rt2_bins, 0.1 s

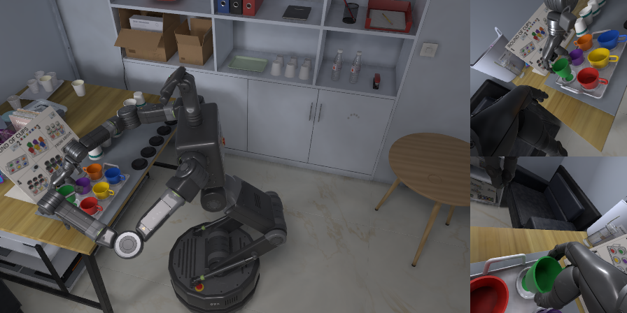R 636 36 856, 0 0 -100, 91 42 0, 65, tips 15 7 124, 23 87 125, 6 87 125, -11 42 58, -22 41 52. L 570 250 934, 0 -1 -100, -65 76 0, 96, tips 15 12 123, 21 -106 124, 4 -106 125, -13 -107 122, -28 -104 102. Base. Camera -85 1235 2094, -3 -75 -66, -100 5 -1

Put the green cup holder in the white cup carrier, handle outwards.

0 128 128 125 128 128 128 122 128 128 128 128 128 128 128 128 128 128 128 128 128 128 128 128 128 128 128 128 128 0 128 128 128 128 128 128 128 128 128 128 128 128 128 128 128 128 128 128
